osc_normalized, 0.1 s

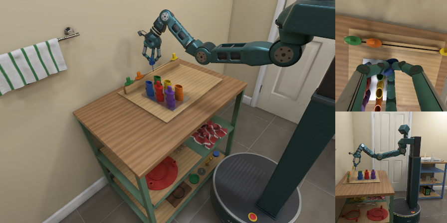R 717 133 189, 26 -4 -97, -37 -93 -6, 10, tips 0 -15 152, 10 6 151, -12 7 151. Base. Camera -109 806 679, 56 -52 -65, -71 -70 -6

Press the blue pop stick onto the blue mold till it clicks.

[-0.035, 0.053, 0.011, 0.000, 0.010, 0.111, 1.00, 0.000, 0.000, 0.000, 0.000, 0.000, 0.000, 0.000, 0.000, 0.000, 0.000, 0.000, 0.000]
